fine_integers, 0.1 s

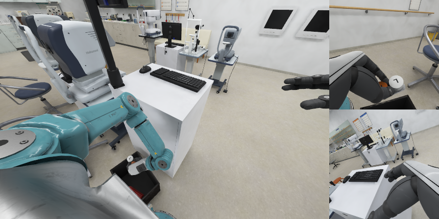R 480 -70 1173, -12 90 -42, 99 6 -14, 96, tips 15 -12 123, 21 106 124, 4 106 125. L 252 328 688, 14 69 -71, 98 -20 0, 2, tips 16 -33 124, 16 -54 125, 6 -45 63. Camera 162 48 1303, 59 42 -69, 58 -82 0
47996,-7032,117289,-15024,-14635,-8098,9600,1502,-1200,12308,2122,10562,12426,404,10631,12533,25171,32811,68822,-19615,-16027,-7960,184,1570,-3302,12371,1633,-5434,12475,642,-4539,6296

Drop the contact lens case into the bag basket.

47960,-7034,117339,-15016,-14639,-8105,9600,1500,-1198,12309,2123,10560,12426,403,10630,12534,24314,32590,64715,-19325,-16402,-7832,0,1674,-4395,12061,1773,-4456,12092,640,-4540,6283
